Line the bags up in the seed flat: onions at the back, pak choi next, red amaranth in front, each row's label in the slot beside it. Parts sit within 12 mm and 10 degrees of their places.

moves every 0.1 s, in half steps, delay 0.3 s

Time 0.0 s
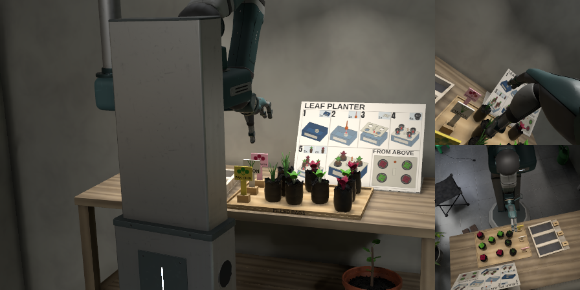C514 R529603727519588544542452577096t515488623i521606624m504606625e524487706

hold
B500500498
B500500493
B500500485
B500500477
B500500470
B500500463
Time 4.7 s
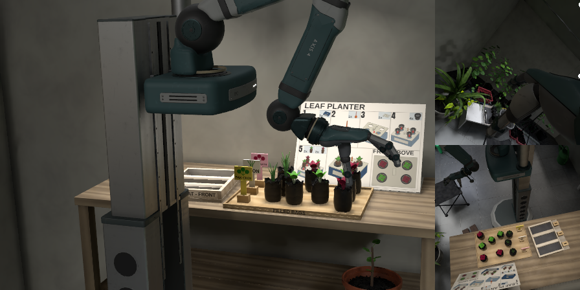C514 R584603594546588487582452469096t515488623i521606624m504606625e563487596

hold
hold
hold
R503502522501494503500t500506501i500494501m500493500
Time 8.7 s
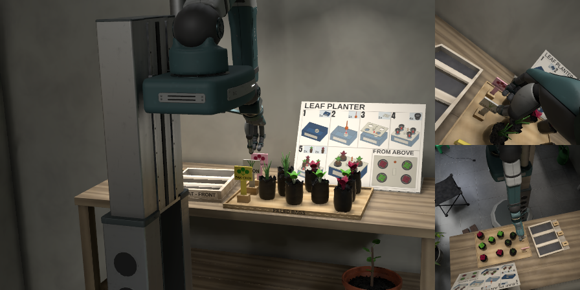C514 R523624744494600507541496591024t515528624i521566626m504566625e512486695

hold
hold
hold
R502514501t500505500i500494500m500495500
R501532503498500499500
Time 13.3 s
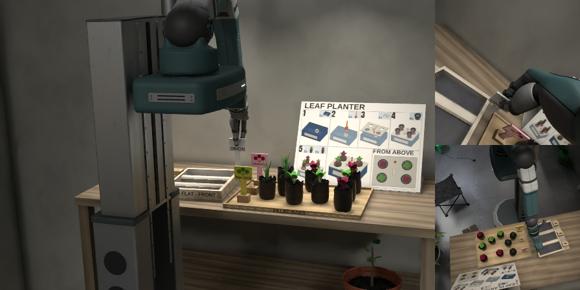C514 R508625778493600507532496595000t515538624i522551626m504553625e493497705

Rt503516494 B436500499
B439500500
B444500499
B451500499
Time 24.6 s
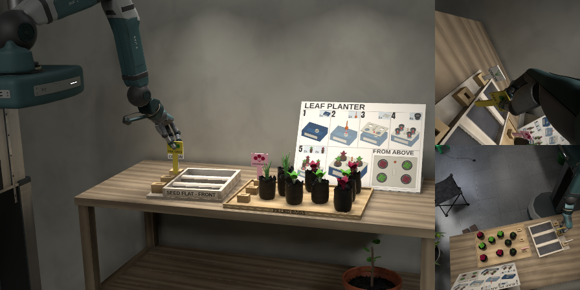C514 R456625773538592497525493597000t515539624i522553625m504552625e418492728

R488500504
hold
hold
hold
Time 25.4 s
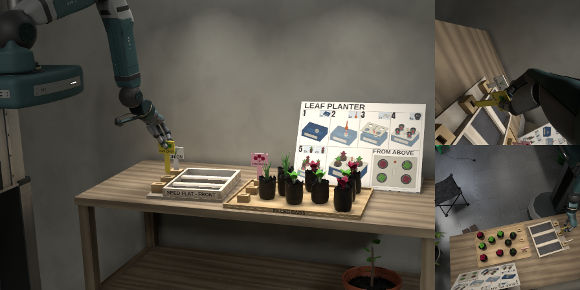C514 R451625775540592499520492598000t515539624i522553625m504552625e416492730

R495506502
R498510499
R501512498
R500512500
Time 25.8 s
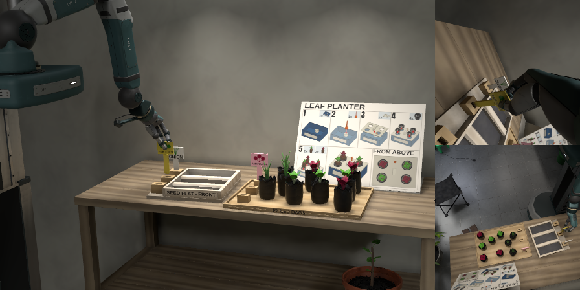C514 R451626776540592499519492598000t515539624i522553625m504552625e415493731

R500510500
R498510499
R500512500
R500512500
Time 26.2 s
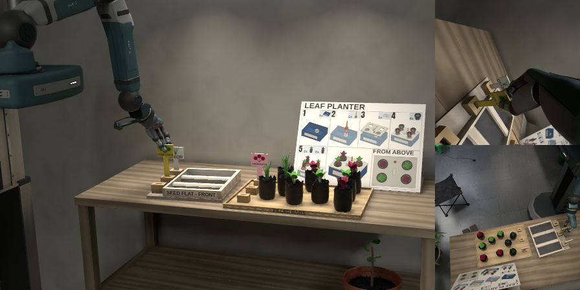C514 R451629776540592499519492598000t515539624i522553625m504552625e416495731

R500510500
R498510499
R499512497
R498512499
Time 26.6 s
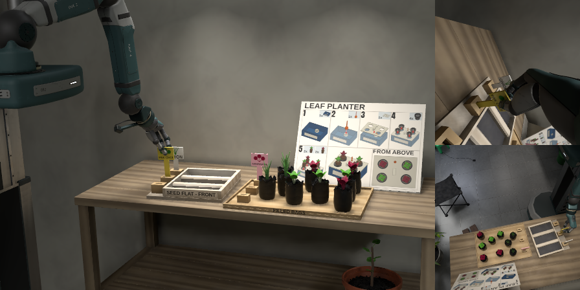C514 R451631776540592499519492598000t515539624i522553625m504552625e416498732

R500512500
R500510500
R500510500
R498508499
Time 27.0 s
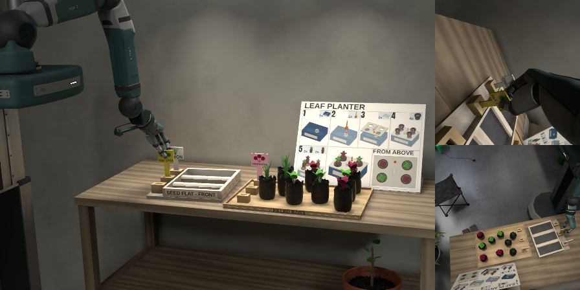C514 R451634776540592499519492598000t515539624i522553625m504552625e417500733

R498504499
hold
hold
R500502500t500509497i499494498m500496498
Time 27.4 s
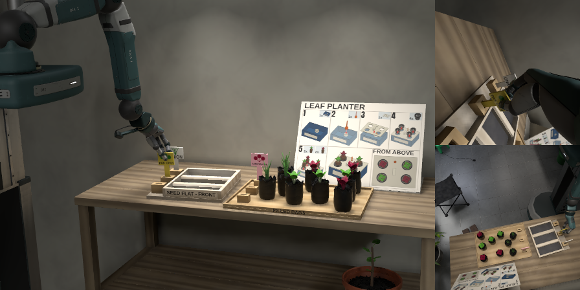C514 R451636776540592499519492598000t515539624i522553625m504552625e417502733

Rt500503499i500498499m500499499
Rt500499500i500501500m500501500
R500496500t500497500i500503500m500504500
R500478500t500495500i500506500m500507500
R504460499t500488500i500512500m500514500
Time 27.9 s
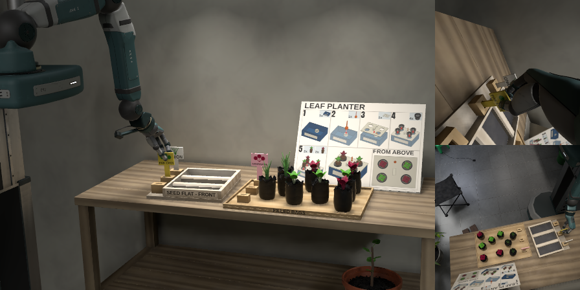C514 R451636776540592500519492598000t515538624i522553625m504553625e417502733

R530450498501504498500t500492500m500511500
R561452494499508497500m500506500
R589466494498510495500
R605480493498510495500
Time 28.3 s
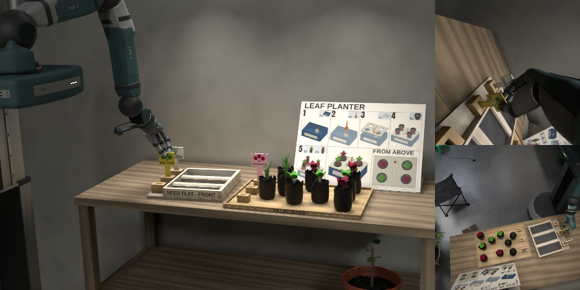C514 R452630776540592499519492598018t515530624i522562625m504563625e417496731

R611490493498512495500
R612496491498512495500
R612500489498510493500
R612502489498508493500
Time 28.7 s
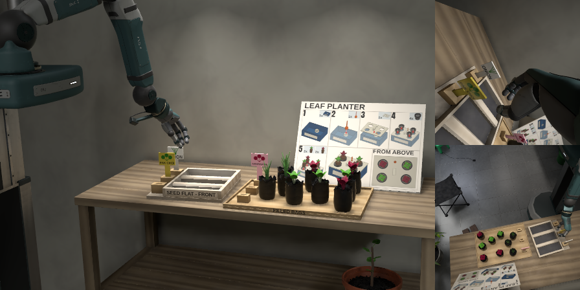C514 R471624774543590495526493596024t515527624i522567625m504566625e424495725

R607502491498508493500
R598502492498506495500
R581502493498506495500
R561502494
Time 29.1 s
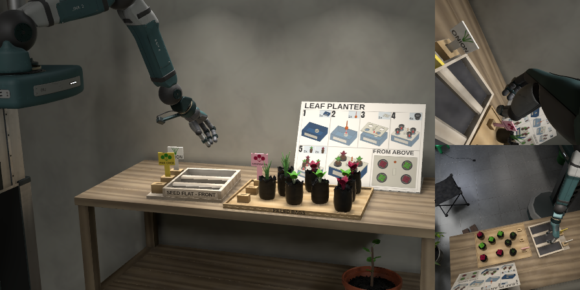C514 R495624772546588490533493594024t515527624i522567625m504566625e431503720

R537502496499502497500
R522500497
R510500497
hold
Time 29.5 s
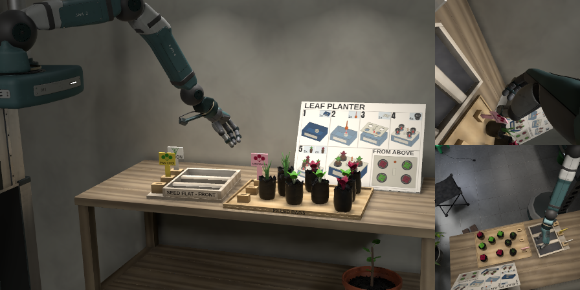C514 R511624771548587487537494593024t515527624i522567625m504566625e435509717

hold
hold
hold
B507500500
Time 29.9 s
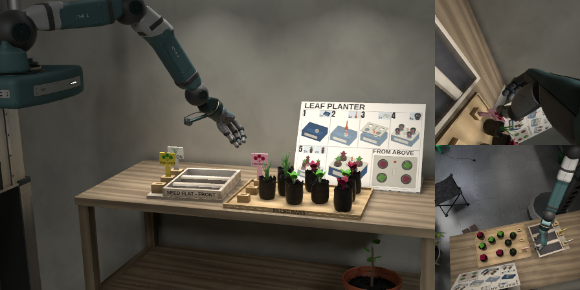C514 R513624771548587486537494593024t515527624i522567625m504566625e436510717

B521500500
B535500500
B540500500
R504502499 B533500499
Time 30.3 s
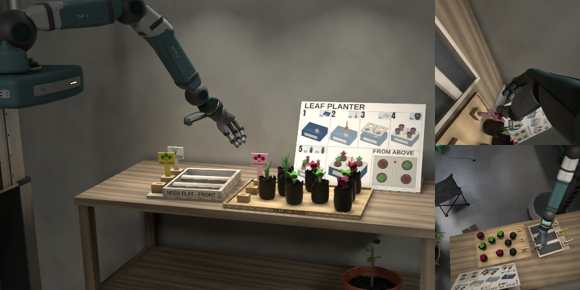C514 R514624770549586486537494593024t515527624i522567625m504566625e439510715

B519500500
hold
hold
hold
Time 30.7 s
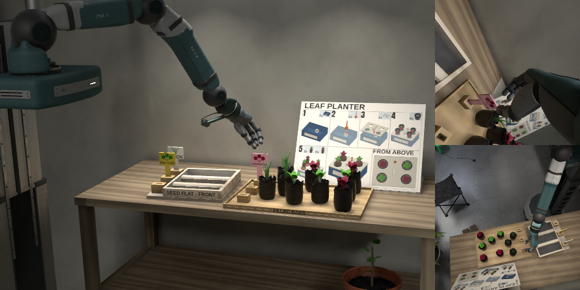C514 R530625764548587486537494593024t515527624i522567625m504566625e452510710

hold
hold
hold
hold
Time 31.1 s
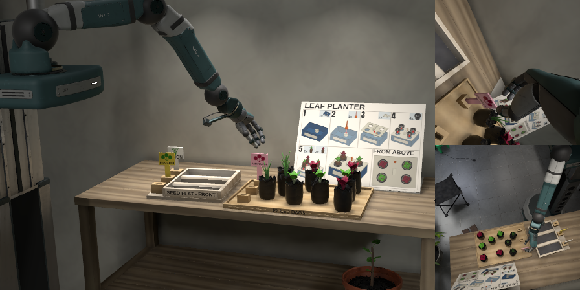C514 R529624765548587486537494593024t515527624i522567625m504566625e452510711

hold
hold
hold
hold
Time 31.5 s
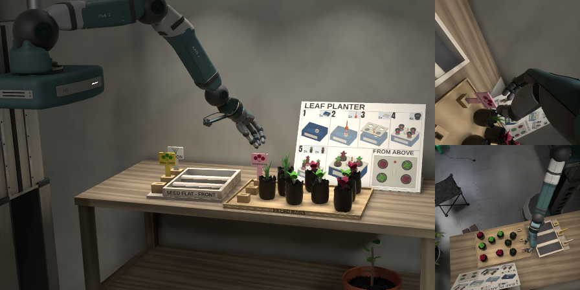C514 R529624765548586486537494593024t515527624i522567625m504566625e452510710

hold
hold
hold
R500502500m500499500
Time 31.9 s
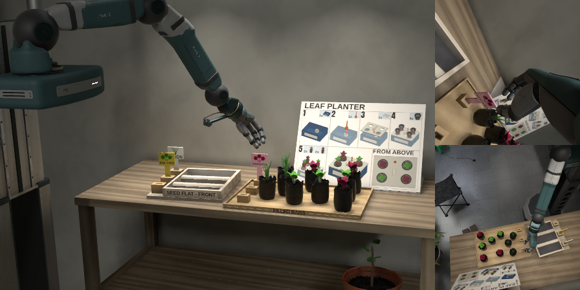C514 R529624765548587486537494593024t515527624i522567625m504566625e452510710

R500514500499500502500t500504500i499497500m500495500
R499528502
R499542502499500502500i500497500m500495500
R499550502t500503500i500497500m500495500
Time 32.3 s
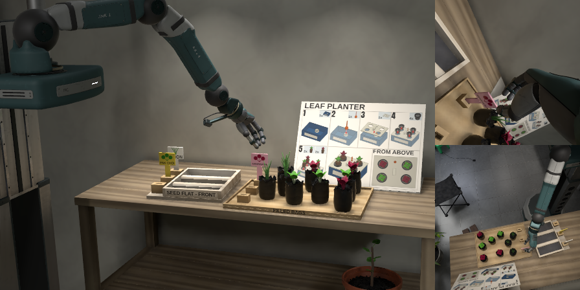C514 R529626765548587486537495593023t515528624i521566625m504565625e452511711

R500544500497500501500i500497500m500495500
R500528500t500503500i500497500m500495500
R498514499500500500500i500496500m500495500
Rt500503500m500495500
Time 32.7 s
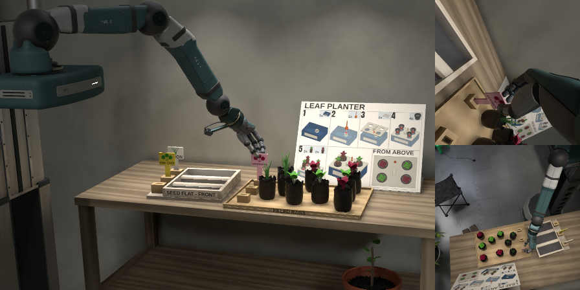C514 R529635765547587485537496593013t515532624i521562625m504558625e452520711

Rt500503500i500496500m500495500
Ri500496500
Rm500499500
Rt500498500i500496500
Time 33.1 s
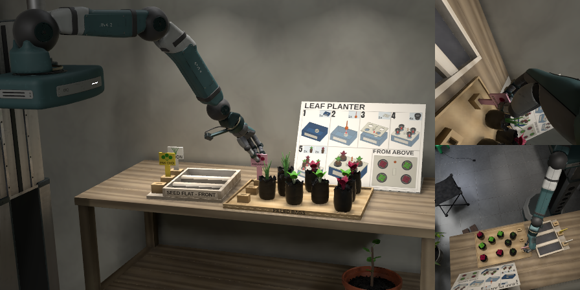C514 R529637765547587485537496593005t516535624i521557625m504552626e452522711

R500496500i500496500
R500482500i500496500
R498464499t500505499i500499499m500498499
R484450492t501511497i500496498m501496498
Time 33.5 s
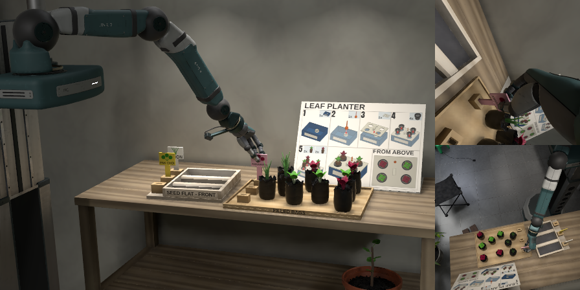C514 R529636765547587485537496593004t515534624i521554625m504552626e452522711

R464448483500498500500t501516495i499493496m501494497
R436460471i499492496
R414478461500498500500
R405490456500496500500
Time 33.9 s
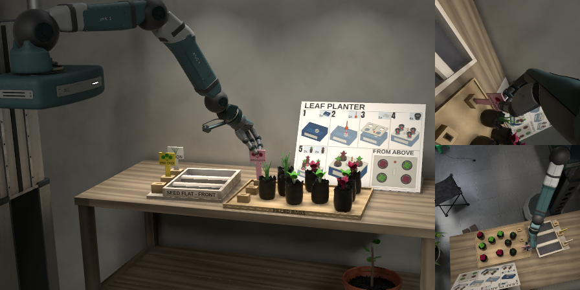C514 R525627764547587486536496593000t516537624i521552625m504551625e451510711

R403498455500496500500
R403502455502496501500
R403504455502496501500
R407504456499496502500
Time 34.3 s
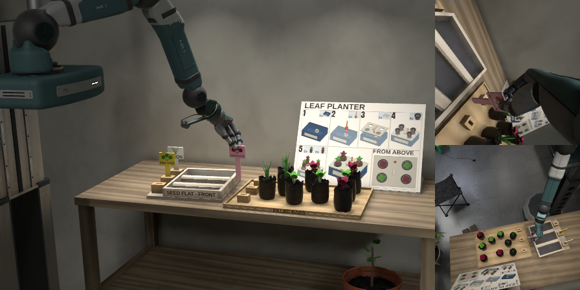C514 R506624755548587488533495594000t516537623i521552624m504551625e447497711

R415504459499496502500
R433504468500496500500
R450504478500496500500
R467502486
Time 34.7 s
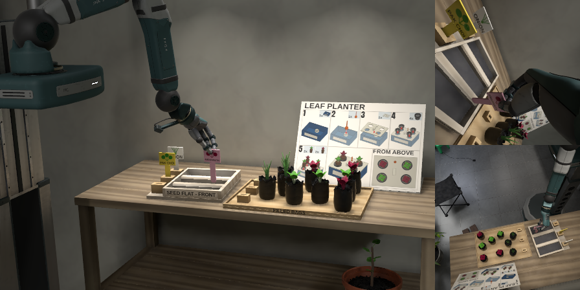C514 R486625746548587490530494595000t516537623i521552624m504551625e444492713

R480502491
hold
hold
R500500500
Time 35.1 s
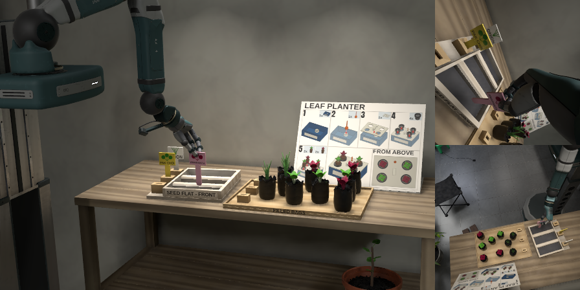C514 R478625743548587491529494596000t516537623i521552624m504551625e442491714

hold
B499500500
B491500500
B476500500
B461500500
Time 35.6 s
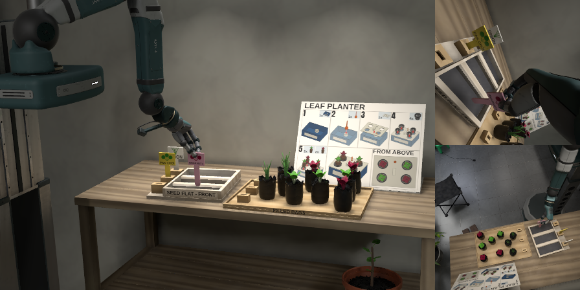C514 R477625742548587491529494596000t516537623i521552624m504551625e442491714

B450500501
B446500501
B448500501
B457500501
